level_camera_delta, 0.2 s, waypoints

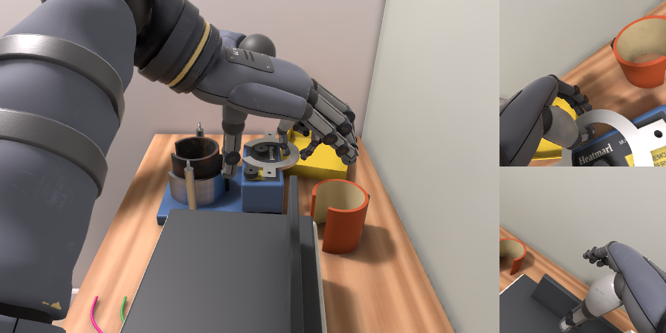R 35 202 340, 21 97 15, 97 -22 11, 96, tips 15 -12 123, 21 106 124, 4 106 125, -13 107 122, -28 104 102. L 101 409 702, -9 100 -3, -100 -9 0, 21, tips 14 -26 124, 24 -62 125, 7 -62 125, -10 -42 56, -22 -41 51. Base. Camera 517, 0 54 84, 100 0 0

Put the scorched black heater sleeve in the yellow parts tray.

R500500500 L500500500500500500515t500505500i500491500m500491500r500501506l501502505 B500500500
